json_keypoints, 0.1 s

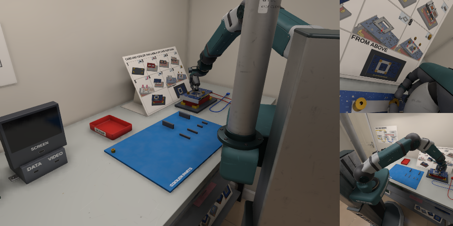R 673 400 67, 0 0 -100, 85 53 0, 6, tips 19 32 106, 18 61 108, 6 44 70. Base. Camera -473 200 478, 87 25 -43, 29 -96 2
{"arm": {"points": [673.0, 400.7, 186.9, 662.1, 393.5, 66.9, 683.8, 407.1, 66.9], "thumb": [18.9, 32.0, 105.9], "index": [18.2, 61.1, 108.5], "middle": [6.0, 44.1, 69.5]}, "base": [0.0, 0.0, 0.000]}

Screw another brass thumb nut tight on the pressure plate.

{"arm": {"points": [674.0, 399.7, 187.6, 663.7, 392.6, 67.6, 684.5, 405.7, 67.6], "thumb": [10.2, 33.1, 105.9], "index": [25.9, 59.4, 108.5], "middle": [6.0, 44.1, 69.7]}, "base": [0.1, 0.0, -0.001]}
